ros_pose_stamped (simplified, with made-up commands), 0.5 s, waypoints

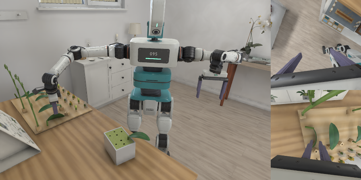R 370 -616 86, -21 -16 -96, -79 -56 26, 27. L 278 361 218, 0 0 -100, 0 -100 0, 128. Base. Camera 1283 -2 713, -90 -9 -43, -11 99 2
right_pose: {position: {x: 0.3704, y: -0.6164, z: 0.0855}, orientation: {x: 0.880, y: -0.455, z: -0.059, w: 0.120}}
right_gripper: {position: 0.0266}
left_pose: {position: {x: 0.2782, y: 0.3609, z: 0.2181}, orientation: {x: 1.000, y: 0.000, z: 0.000, w: 0.000}}
left_gripper: {position: 0.1280}
base: {forward: 0.0000, left: 0.0000, turn_left: 0.000}

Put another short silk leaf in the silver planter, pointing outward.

right_pose: {position: {x: 0.3626, y: -0.6217, z: 0.0475}, orientation: {x: 0.880, y: -0.455, z: -0.059, w: 0.119}}
left_pose: {position: {x: 0.2782, y: 0.3608, z: 0.2182}, orientation: {x: 1.000, y: 0.000, z: 0.000, w: 0.000}}
